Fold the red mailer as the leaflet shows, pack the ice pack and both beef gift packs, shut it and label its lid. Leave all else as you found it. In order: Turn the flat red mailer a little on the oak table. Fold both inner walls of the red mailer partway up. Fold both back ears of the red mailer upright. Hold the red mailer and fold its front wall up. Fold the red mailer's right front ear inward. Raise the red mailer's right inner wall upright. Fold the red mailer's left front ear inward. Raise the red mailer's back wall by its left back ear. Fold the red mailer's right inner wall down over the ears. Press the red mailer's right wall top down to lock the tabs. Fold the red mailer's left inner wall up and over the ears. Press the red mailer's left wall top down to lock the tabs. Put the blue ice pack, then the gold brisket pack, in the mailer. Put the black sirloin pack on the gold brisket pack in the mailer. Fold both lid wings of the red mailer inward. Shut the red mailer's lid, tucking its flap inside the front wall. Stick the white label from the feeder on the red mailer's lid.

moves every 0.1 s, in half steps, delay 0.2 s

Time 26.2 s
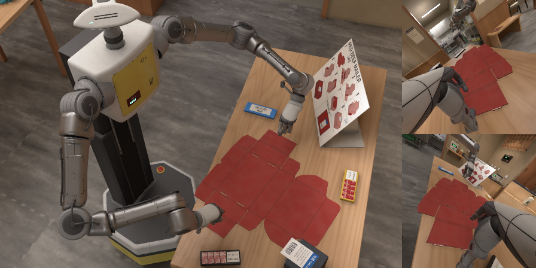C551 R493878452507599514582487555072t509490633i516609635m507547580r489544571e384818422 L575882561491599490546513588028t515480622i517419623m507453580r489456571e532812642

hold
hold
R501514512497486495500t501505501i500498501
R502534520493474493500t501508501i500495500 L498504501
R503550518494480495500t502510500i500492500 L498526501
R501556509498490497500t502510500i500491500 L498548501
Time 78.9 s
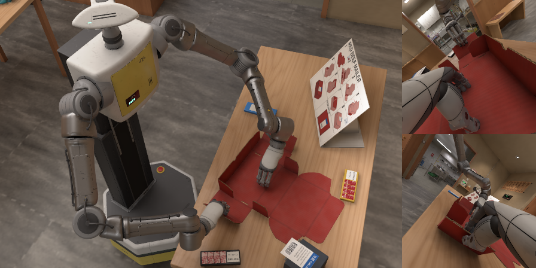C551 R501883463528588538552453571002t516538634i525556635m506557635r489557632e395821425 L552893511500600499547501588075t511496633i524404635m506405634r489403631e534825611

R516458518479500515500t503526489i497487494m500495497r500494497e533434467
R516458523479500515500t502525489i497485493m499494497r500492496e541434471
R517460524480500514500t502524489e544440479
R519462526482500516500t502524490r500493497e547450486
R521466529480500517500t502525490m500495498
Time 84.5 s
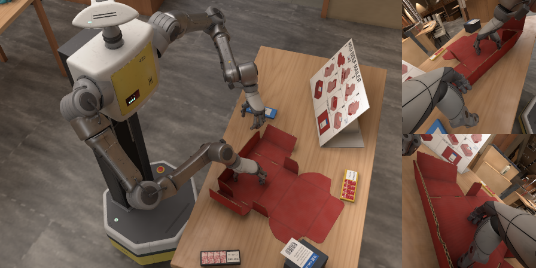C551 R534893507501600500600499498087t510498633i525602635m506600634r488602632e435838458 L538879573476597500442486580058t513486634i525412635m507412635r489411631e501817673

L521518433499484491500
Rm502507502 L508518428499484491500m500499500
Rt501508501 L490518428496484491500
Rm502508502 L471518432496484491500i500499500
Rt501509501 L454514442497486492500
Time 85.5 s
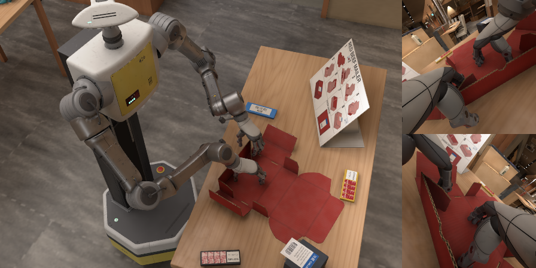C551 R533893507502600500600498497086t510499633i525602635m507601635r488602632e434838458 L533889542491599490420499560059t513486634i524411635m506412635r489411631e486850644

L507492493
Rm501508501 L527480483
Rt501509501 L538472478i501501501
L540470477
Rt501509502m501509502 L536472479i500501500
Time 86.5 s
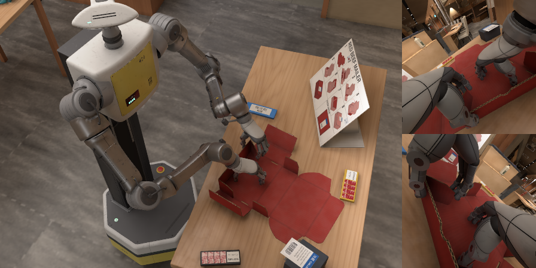C551 R533892507502600500600498498086t510500634i525602635m506601635r488602632e435838458 L539880534492599489420500560060t512488634i525412635m506412635r489411631e494851635

Rt500509501i500494501m500498500 L541474503499530496500i500510500m500499500r500510500
Rt500511501i500494501m500497500 L547486501499536496500i500510500r500511500
Rt500511501i500496501 L547492501499538496500t501489499i499503499m500505499r500503500
Rt500510501i500498501m500499501 L548492498498538497500t500498500i500501500m500501500r499500500
Rt500509501 L545492497497538495500t500498500i500502500m500504500r500502500
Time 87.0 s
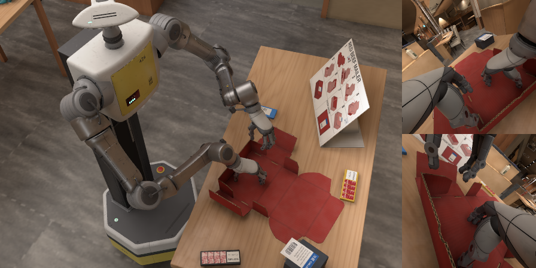C551 R534893507501600500600499498085t510498634i525599636m506600635r488602632e435838458 L547869536492599491433502575054t513487634i525423636m506411635r489422631e507841640

Rt500510501i500498500 L541494495497536495500t500497501m500505501
Rt500512501i500497500 L539498492499536496500t501492501m500509500
Rt500514501i500495500m501498501 L539498489499538496500t501495500r500501500
Rt500513501i500496501 L537498486498538497500t501495500m500505500
Rt500512501m501499501 L534498483498538497500t500495499i500503500m500501500
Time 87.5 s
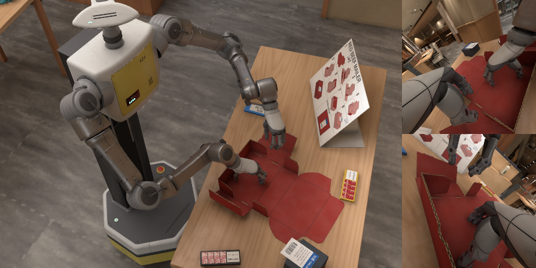C551 R534893507501600500600499498085t510498634i524599636m506600635r488602632e435838457 L559868535494599492464505593040t514478634i525426635m506420636r489425631e521827643

Rt500511501i500497500 L532500480498538497500t501484497i499509498m500503499
Rt500511501 L530502476498536497500t500499500i500499500m500502500
Rt500512501 L529502475499536496500t500497500i500500499m500502500
Rt500511501 L526502474499538496500t499506501i501495501
Rt500509501i500498501 L524502475499538496500t499504501
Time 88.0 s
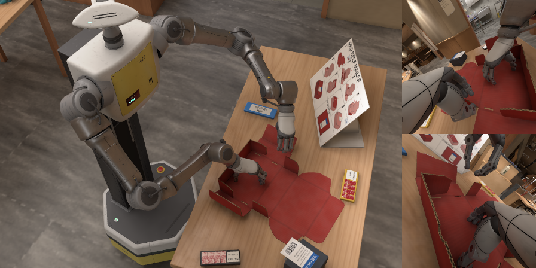C551 R534893507501600500600499498085t510498634i524599636m506600635r488602632e435838457 L568868530494600492499508600022t516466633i524431634m506425635r489425631e532817636

Rt500508501i500499501m501500501 L525502477500538497500
Rt500506501 L524502475500538497500
Rt500507501i500499500 L526502474498538497500
Rt500510501i500498500 L525502477498538497500
Rt500511501i500497500m500499501 L525502477499538496500
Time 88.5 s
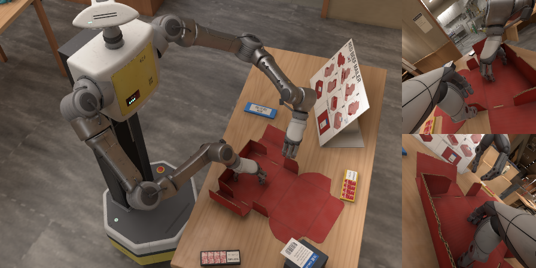C551 R534893507502600500600498498085t510498634i524599636m506600635r488602632e435838457 L575869523494600494535508593030t515473634i525427635m506426635r489425631e540813620

Rt500511501 L519502482502528496500
Rt500510501i500498500 L509502489502514499500
Rt500509501
Rt500508501i500499500m501500501
Rt500507501
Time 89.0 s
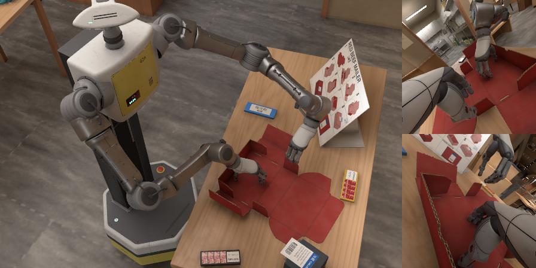C551 R534893507501600500600499498085t510498634i524599636m506600635r488602632e435838457 L580869518495600494559508580030t515473634i525426635m506426635r489425631e544810603

Rt500506501
Rt500506501i501500500
Rt500505500
Rt500505500i500501500 L500502500
Rm500501501
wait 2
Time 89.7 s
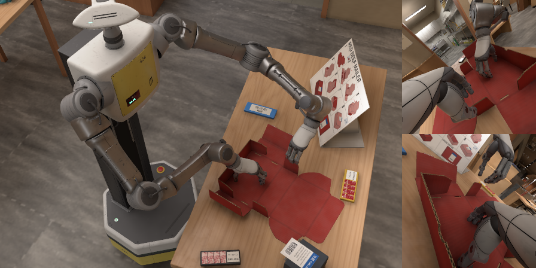C551 R534893507502600500600498498085t510498633i525599636m506600635r488602632e435838458 L581870518495600494559508580030t515473634i525426635m506426635r489425631e544810603

Rt500504501i500502500m501501501 L499516498
L498532497
Rt500503501 L498538497
L498538497
Rm501502501 L499538498
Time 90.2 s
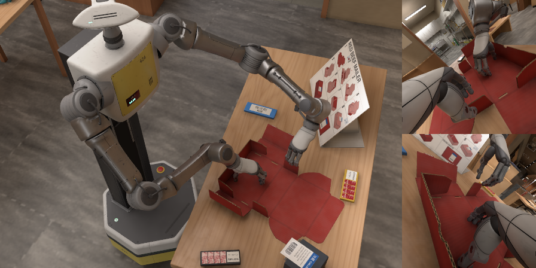C551 R534893507501600500600499498085t510498634i524599636m506600635r488602632e435838457 L580874518495600494559508580030t515473634i525426635m506426635r489425631e543811602

L498534497
L498520497
hold
L500500500
Lt500497500i500501500m500501500r500501500
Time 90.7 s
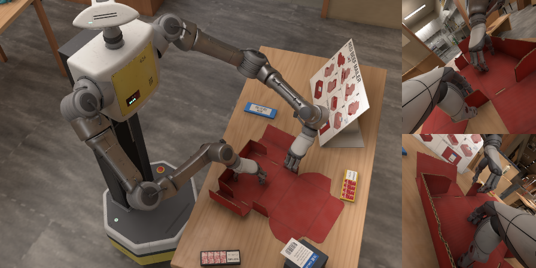C551 R534893507501600500600499498085t510498634i524599636m506600635r488602632e435838457 L580882518495600494559508580030t515473634i525426635m506426635r489425631e541815598

Lt501494500i500504500m500504500r500505500
Li500505500m500504500
Lt501495500i500505500m500504500r500505500
Lt501496500i500505500m500504500r500505500
Lt501496500i500505500m500504500r500505500
Lt501496500i500505500m500505500r500505500
Lt501496500i500505500m500505500r500505500
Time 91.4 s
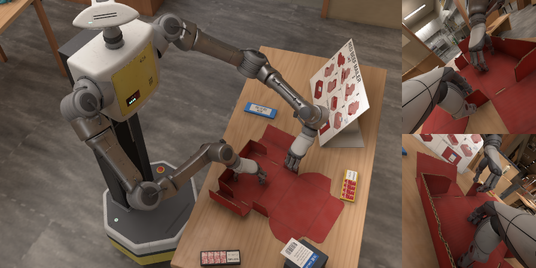C551 R534893507501600500600499498085t510498634i524599636m506600635r488602632e435838457 L580882518495600494559508580017t516465634i525433635m506432635r489432631e541815598

Lt501496500i500505500m500505500r500505500
Lt501496500i500505500m500505500r500505500
Lt501496500i500505500m500505500r500505500
Lt501496500i500505500m500505500r500505500
Lt500499500i499502500m501500500r500504500
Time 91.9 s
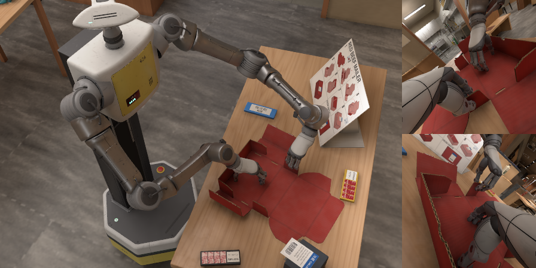C551 R534893507501600500600499498085t510498634i524599636m506600635r488602632e435838457 L580882518495600494559508580003t517459634i525441636m506439635r489440631e541815598

Lt501486494i498507496m500502498r500502499
Lt503472487i497513493m499506496r500504498
Lt504465482i496518491m499508496r500506497
L498498501498500497500t504467483r500506498
L492496506492500486500t504468484m500508496
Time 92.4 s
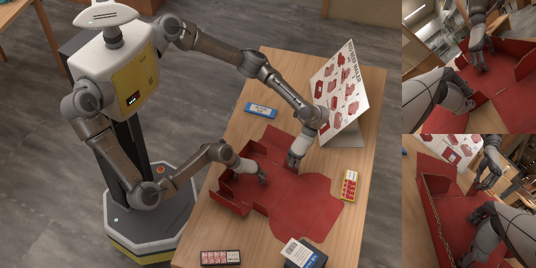C551 R534893507501600500600499498085t510498634i524599636m506600635r488602632e435838457 L580882518495600494560508580000t517457634i525443635m506443634r489443632e541815598

L484492512487498475500t504468484r500506497
L478490513481498470500t504468484r500507497
L476492515481500470500t504468483
L475494513481500470500t504467483e474516577
L473496514481498470500t504467483
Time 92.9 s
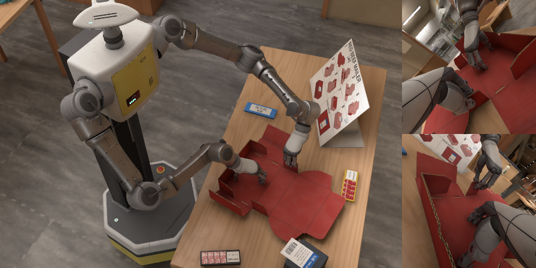C551 R534893507501600500600499498085t510498634i524599636m506600635r488602632e435838457 L578881519511598485560505580000t517457634i526444635m507443634r488443632e538819612

L474498516480498468500t504468484
L474500516480498468500t504468484
L473504514481498470500t504468484
L473506514483498470500t503468483
L469510512494492477500t503468483r501508496
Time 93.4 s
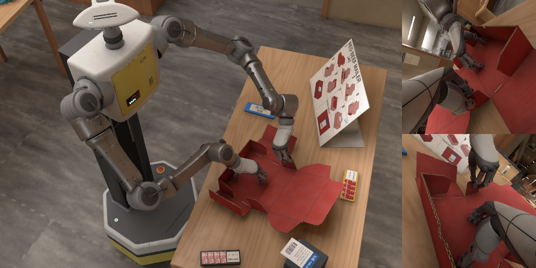C551 R534893507501600500600499498085t510498634i525599636m506600635r488602632e435838457 L573879522539587469560502580000t517457634i526444635m507443634r488443632e529824631

L464512508505486487500t503468483m499507496
L462514505511480495500t503467484r501507497
L462518505511474502500t504467483m499506497r500505498
L463522507507468507500t504466483
L466524504504466509500t504466483m500505498
